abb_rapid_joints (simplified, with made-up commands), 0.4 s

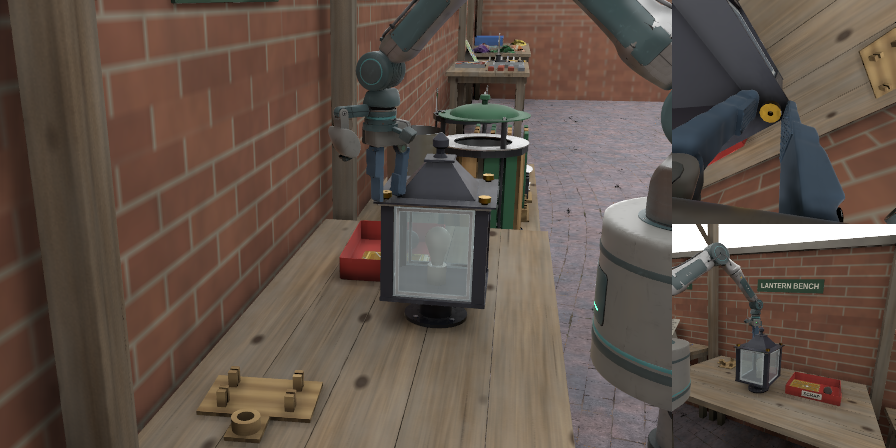R joints 13 41 95 0 44 27, 604 -129 304, 0 0 -100, 64 76 0, 32. Torso joints 327. Base. Camera 169 1271 684, 34 -90 -29, -94 -35 -1
MoveAbsJ [12.6,40.5,95.3,0.0,43.7,27.5], v10, fine, tool0;
g_MoveTo 32.4;
Set_torso [327.1];
Set_base [0.0,0.0,0.0];

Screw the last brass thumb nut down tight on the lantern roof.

MoveAbsJ [12.5,39.0,98.4,-0.4,42.2,-28.4], v40, fine, tool0;
Set_base [0.0,0.1,0.0];
